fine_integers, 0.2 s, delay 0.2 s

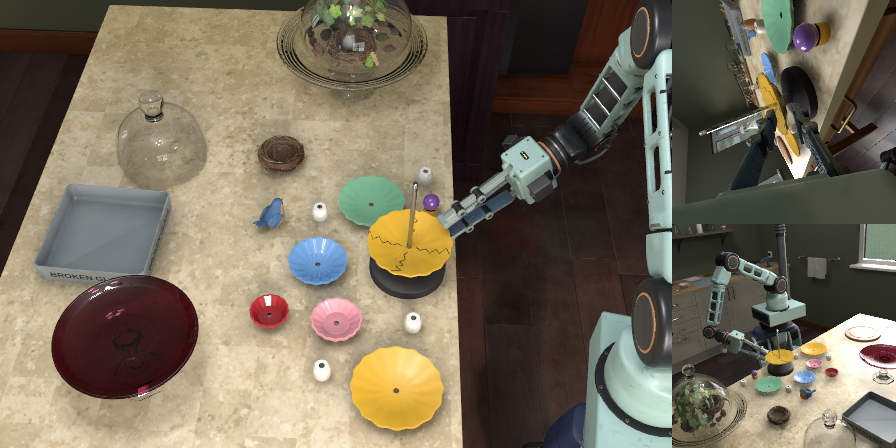R 328 -295 78, 70 59 -39, -31 -25 -92, 28. Base. Camera 304 623 1143, 16 -62 -77, -97 -24 0
32844,-29525,7837,-18261,8590,-5583,2814,0,0,0

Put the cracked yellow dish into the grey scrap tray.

34016,-28554,7270,-18281,8601,-5596,2815,-3,-1,-1
